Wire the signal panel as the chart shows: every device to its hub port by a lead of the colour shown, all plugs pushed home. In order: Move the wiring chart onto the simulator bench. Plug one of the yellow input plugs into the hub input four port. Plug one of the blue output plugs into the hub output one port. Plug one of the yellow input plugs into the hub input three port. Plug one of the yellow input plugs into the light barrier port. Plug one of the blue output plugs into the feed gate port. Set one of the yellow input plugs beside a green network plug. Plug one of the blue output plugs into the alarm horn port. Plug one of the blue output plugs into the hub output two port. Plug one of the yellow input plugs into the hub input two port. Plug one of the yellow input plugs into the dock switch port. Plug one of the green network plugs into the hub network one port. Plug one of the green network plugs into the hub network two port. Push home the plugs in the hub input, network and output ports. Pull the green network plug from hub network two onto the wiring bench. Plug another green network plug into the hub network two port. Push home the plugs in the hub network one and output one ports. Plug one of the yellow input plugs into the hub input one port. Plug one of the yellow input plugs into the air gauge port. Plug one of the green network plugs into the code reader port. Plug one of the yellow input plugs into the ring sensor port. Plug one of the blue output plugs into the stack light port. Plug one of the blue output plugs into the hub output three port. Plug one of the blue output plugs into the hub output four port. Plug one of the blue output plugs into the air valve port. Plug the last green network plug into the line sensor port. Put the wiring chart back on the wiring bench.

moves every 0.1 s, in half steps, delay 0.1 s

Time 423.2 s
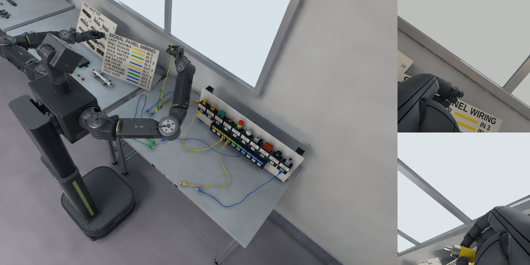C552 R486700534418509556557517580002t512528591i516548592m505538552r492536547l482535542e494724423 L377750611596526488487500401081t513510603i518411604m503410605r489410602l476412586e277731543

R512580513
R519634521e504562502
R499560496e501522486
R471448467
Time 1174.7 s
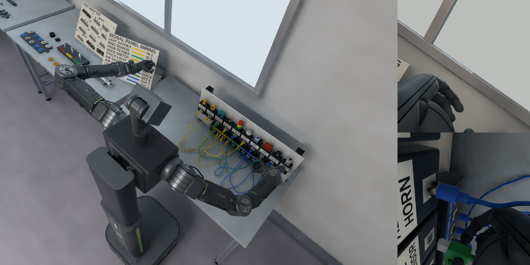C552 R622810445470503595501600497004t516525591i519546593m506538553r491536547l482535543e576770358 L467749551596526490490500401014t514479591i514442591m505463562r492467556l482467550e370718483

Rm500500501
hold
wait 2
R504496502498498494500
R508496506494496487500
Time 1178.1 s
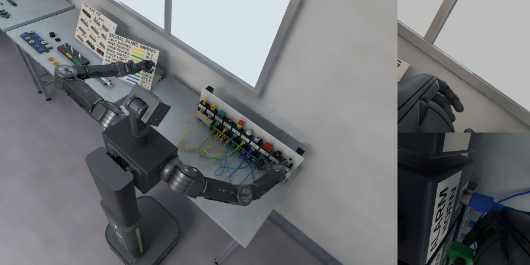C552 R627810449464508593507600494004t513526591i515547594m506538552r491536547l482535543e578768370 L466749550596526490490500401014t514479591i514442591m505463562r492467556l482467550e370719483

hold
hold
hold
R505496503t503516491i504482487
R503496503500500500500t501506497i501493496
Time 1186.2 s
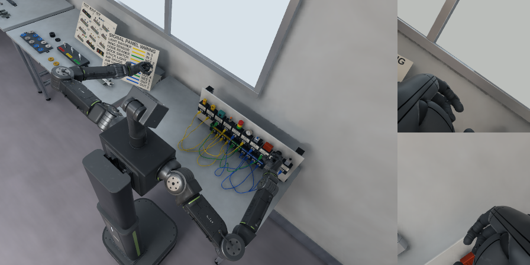C552 R613750414476526593597500525014t514520591i514558592m505537563r492533555l482533550e556750308 L461750545596526490490500401014t514479591i514442591m505463562r492467556l482467550e365718477

B479500500
R510506512 B493502500
B501505500
B502509500
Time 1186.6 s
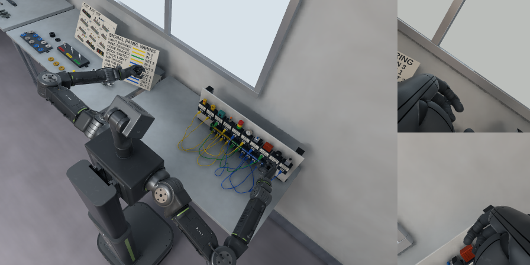C552 R606749406476526594597500525014t514520591i514558592m505537563r492533555l482533550e550749301 L454749537596526490490500401014t514479591i514442591m505463562r492467556l482467550e359719471

B501514500
B500519500
B499524500
B500528500
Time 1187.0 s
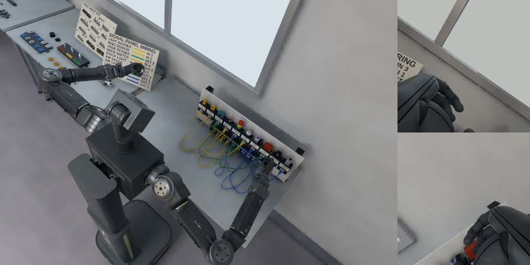C552 R602749411476526594597500525014t514520591i514558592m505537563r492533555l482533550e546750305 L451749542596526490490500401014t514479591i514442591m505463562r492467556l482467550e355718474

B500532500
B501536500
B500540500
B500544500
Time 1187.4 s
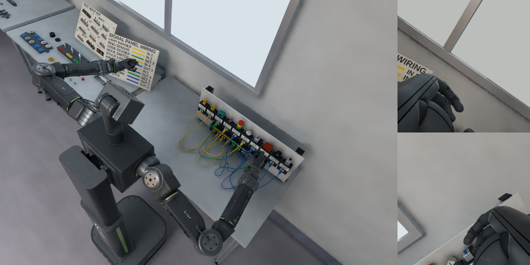C552 R592750421476526594597500525014t514520591i514558592m505537563r492533555l482533550e536750313 L441749552596526490490500401014t514479591i514442591m505463562r492467556l482467550e345719483

B500548500
B501552500
B500555501
B500558501
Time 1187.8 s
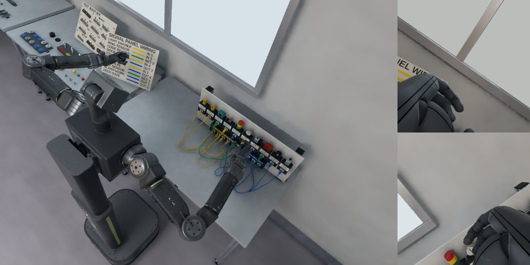C552 R577749434476526594597500525014t514520591i514558592m505537563r492533555l482533550e522750326 L425749565596526490490500401014t514479591i514442591m505463562r492467556l482467550e331719495

B500561500
B501563500
B501566500
B501568500
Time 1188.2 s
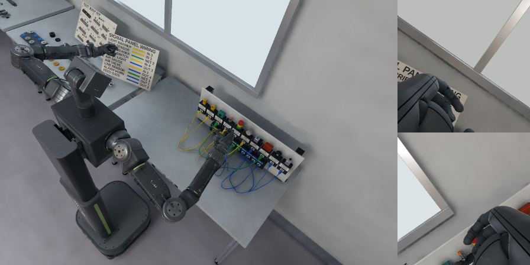C552 R557749451476526594597500525014t514520591i514558592m505537563r492533555l482533550e503750342 L406749582596526490490500400014t514479591i514442591m505463562r492467556l482467550e312719512

B500570500
B500572501
B500573501
B501574500
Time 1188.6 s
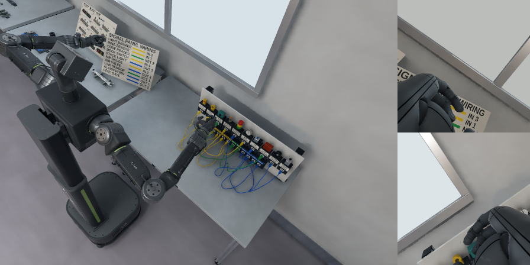C552 R535749470476526594597500525014t514520591i514558592m505537563r492533555l482533550e482750361 L384749601596526491490500400014t514479591i514442591m505463562r492467556l482467550e290719530

B501575500
B501576500
B500576501
B500576500
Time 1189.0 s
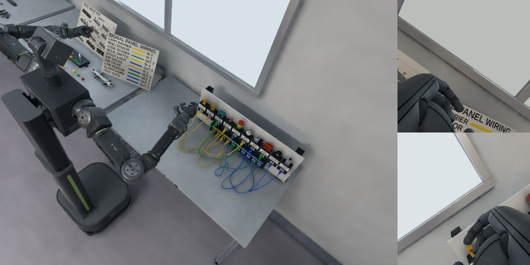C552 R512750491476526593597500525014t514520591i514558592m505537563r492533555l482533550e458750382 L360749622596526491490500400014t514479591i514442591m505463562r492467556l482467550e267719551

B500575500
B501575500
B501574501
B500573501
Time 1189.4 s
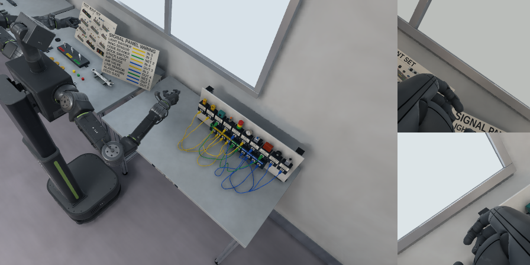C552 R488749511476526593597500525014t514520591i514558592m505537563r492533555l482533550e435750402 L336749642596526491490500400014t514479591i514442591m505463562r492467556l482467550e243719571

B500571500
B500569500
B501567500
B500565501
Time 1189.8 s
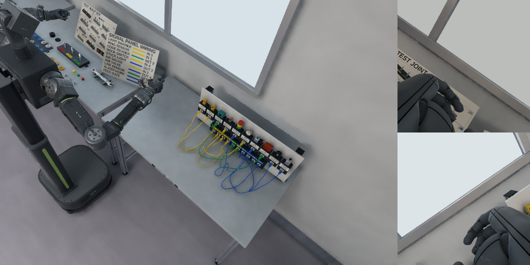C552 R466749531476526593597500525014t514520591i514558592m505537563r492533555l482533550e413750422 L314749661596526491490500400014t514479591i514442591m505463562r492467556l482467550e221719590

B501562500
B500559500
B501556500
B500554501
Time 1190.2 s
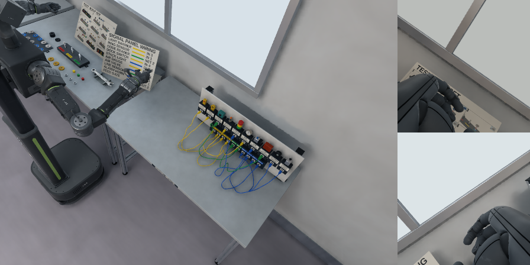C552 R447749548476526593597500525014t514520591i514558592m505537563r492533555l482533550e393750439 L295750678596526491490500400014t514479591i514442591m505463562r492467556l482467550e201719607

B500550500
B500546500
B501542500
B500539500
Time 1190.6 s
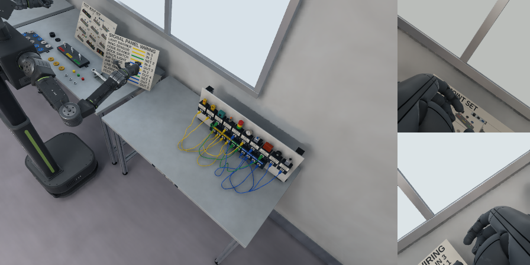C552 R431749561476526593597500525014t514520591i514558592m505537563r492533555l482533550e377750453 L279750691596526491491500400014t514479591i514442591m505463562r492467556l482467550e185719621

B500535500
B500530500
B500525500
B500521500
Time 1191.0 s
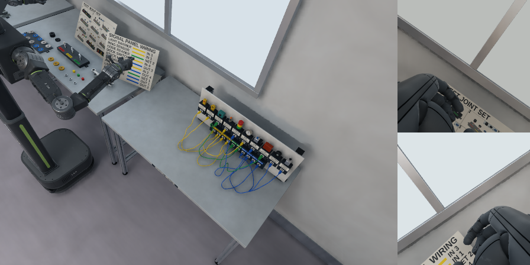C552 R421749570476526593597500525014t514520591i514558592m505537563r492533555l482533550e366750462 L269750700596526491491500400014t514479591i514442591m505463562r492467556l482467550e174719631

B500517500
B500512500
B500507500
B502503500
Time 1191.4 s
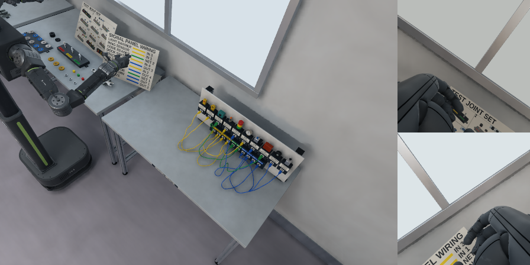C552 R416749574476526593597500525014t514520591i514558592m505537563r492533555l482533550e361750467 L264750704596526491491500400014t514479591i514442591m505463562r492467556l482467550e169719635

B510501500
B523500501
B536499501
B543499500
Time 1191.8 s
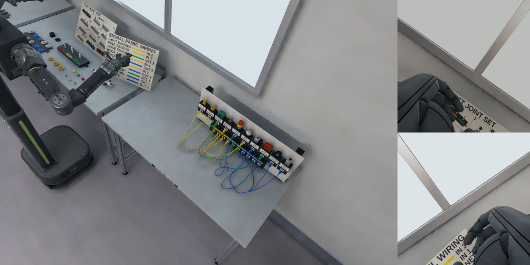C552 R419749577476526594597499525014t514520591i514558592m505537563r492533555l482533550e363750471 L266748707596526491491501400014t514479591i514442591m505463562r492467556l482467550e171719639

B542500500
B533500500
B519500500
hold
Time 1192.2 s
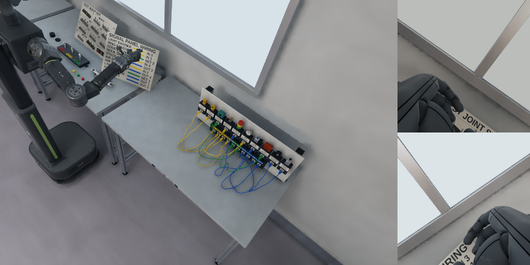C552 R432750592475527593597501525014t514520591i514558592m505537563r492533555l482533550e374750483 L279750722596526491491499400014t514479591i514442591m505463562r492467556l482467550e181719651

hold
hold
hold
hold
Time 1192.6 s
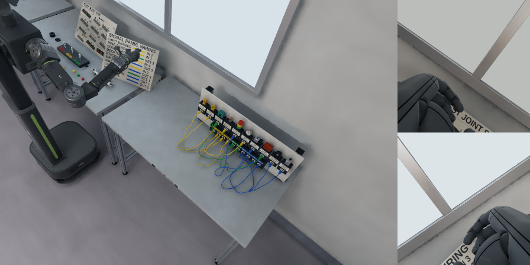C552 R430749590476526593597500525014t514520591i514558592m505537563r492533555l482533550e374750484 L277749720596526491491501400014t514479591i514442591m505463562r492467556l482467550e182718652

hold
hold
hold
hold
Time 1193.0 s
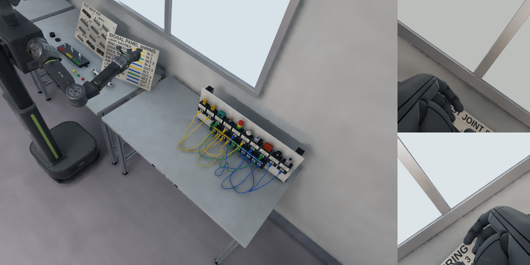C552 R431749591475526593597500525014t514520591i514558592m505537563r492533555l482533550e374750484 L278749721596526491491500400014t514479591i514442591m505463562r492467556l482467550e182719652

hold
hold
Ri500501500
Rt501497504i499505506m500500505r500500502
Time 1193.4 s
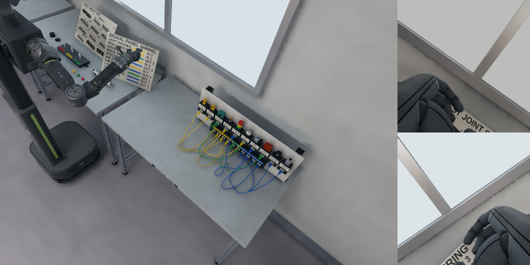C552 R431749591475526593597500525014t514520591i514558592m505537563r492533555l482533550e374750484 L278750721596526491491500400014t514479591i514442591m505463562r492467556l482467550e182719652

Rt501488511i500515512m499504520r500500516l501497507
Rt500477513i501525512m498525537r498512536l500502526
Rt501473507i501523505m499544535r497543544l497525539
Rt498482502i502512500m501545522r497554529l493549530
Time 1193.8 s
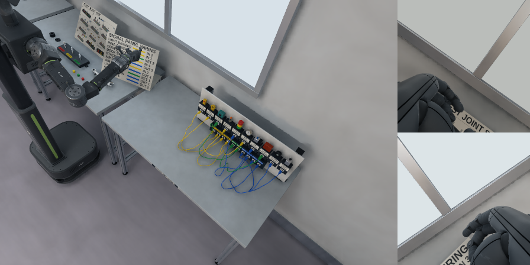C552 R430749591475526593597500525048t514503604i515582605m505547593r491537583l483531568e374750484 L278749721596526491491500400014t514479591i514442591m505463562r492467556l482467550e182719652

Rt498491499i503504499m499531505r500539510l493547511
Rt498497499m500515500r501520499l498529498
Rr501508499l500512496
Rr500505499l501505498
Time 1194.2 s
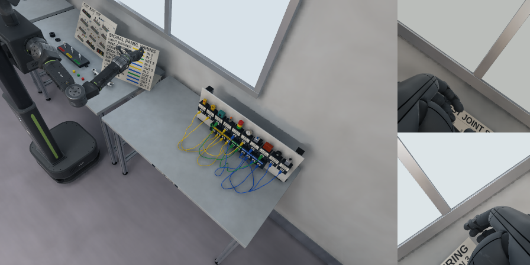C552 R430749591475526593597500525080t513490603i518589604m504588606r489587603l476582588e374750484 L278749721596526491491500400014t514479591i514442591m505463562r492467556l482467550e182719652

Rl500504498e498524507
Re496540511
Re493558516
Re492568525
